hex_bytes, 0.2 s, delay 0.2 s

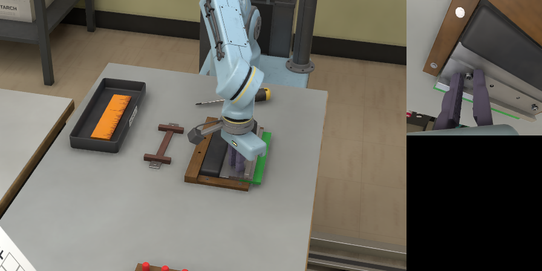R 89 872 1154, 0 100 0, -55 0 83, 14. Camera 903, 1 57 82, 100 -3 0

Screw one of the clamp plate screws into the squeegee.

8077EF7F77FF8046C1CCA
